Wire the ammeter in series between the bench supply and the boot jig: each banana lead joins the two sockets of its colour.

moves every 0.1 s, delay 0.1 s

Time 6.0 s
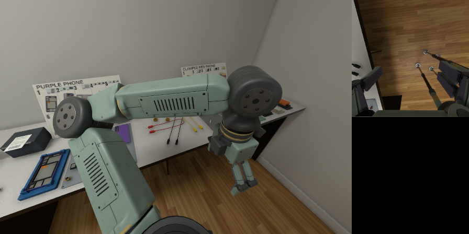C537 R534584294506600500530498405120e443547305

hold
B505500500
B518500500
B533500500
B539500500
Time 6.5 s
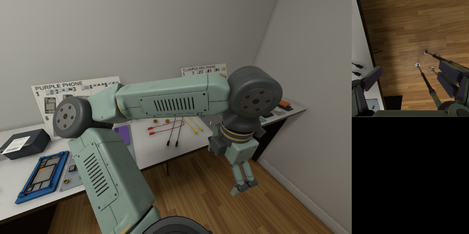C537 R534584294506600501530499405120e443547304

B535500500
B521500500
hold
hold
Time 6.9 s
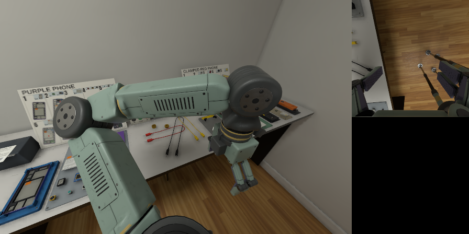C538 R534585294506600500530498405120e443547304

hold
hold
hold
hold
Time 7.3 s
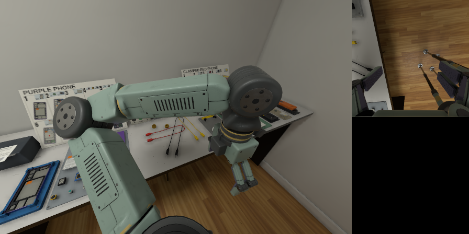C537 R534584294506600500530498405120e443547305

R492502509500500501460
R482504519501499501460
R471506531503499501460
R463507539507498501500e468513472
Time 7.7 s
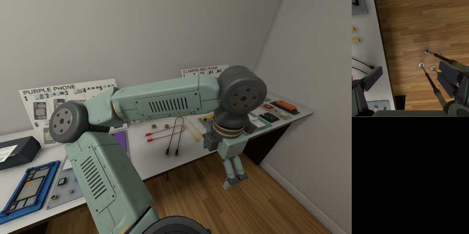C537 R530585298505600501531499405120e441550304

R459508544510498501500e464505459
R459507544513498500460e467502454
R459507544513498500460e472510461
R458507545512498501460e476506461
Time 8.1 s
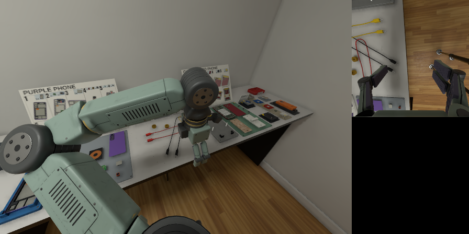C537 R512589317505599515534513407099e427555289

R458508545509498502460e483505469
R458508545504497503460
R458508544498497505460
R457508545493498507500
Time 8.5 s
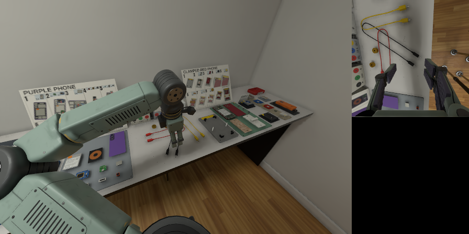C537 R494592336502597523536521409062e419559278

R459508543489498508500e512480511
R458509543486497508500e517477518
R459510542486497509500
R463514539487497509500
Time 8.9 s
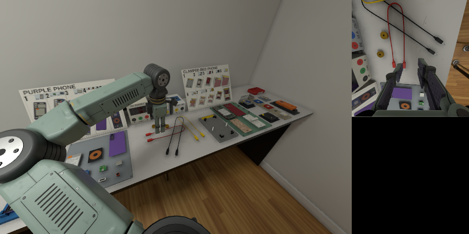C537 R476596354491599505538508408036e423554283

R469520532491498508500
R476524525494498506500
R484522517
R491517511500500502500
